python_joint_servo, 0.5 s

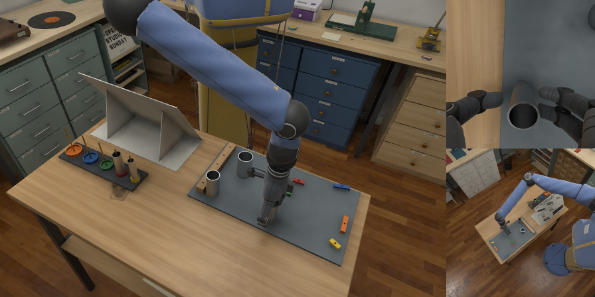R joints 84 27 -112 81 -65 -2 8, 835 -162 60, 0 0 -100, -73 69 0, 49, tips 0 -37 160, 15 35 161, -15 35 160. Torso joints 924. Base. Camera 1317 -474 853, -68 22 -70, 28 96 3
arm.servo_j([1.474, 0.470, -1.957, 1.421, -1.130, -0.029, 0.148])
arm.gripper.move(0.049)
arm.move_thumb(0.000, -0.037, 0.160)
arm.move_index(0.015, 0.035, 0.161)
arm.move_middle(-0.015, 0.035, 0.160)
torso.move(0.924)
base.move(0.000, 0.000, 0.000)

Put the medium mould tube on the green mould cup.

arm.servo_j([1.461, 0.467, -1.959, 1.413, -1.117, -0.038, 0.143])
arm.gripper.move(0.044)
arm.move_thumb(0.000, -0.032, 0.159)
arm.move_index(0.015, 0.031, 0.160)
arm.move_middle(-0.015, 0.030, 0.160)
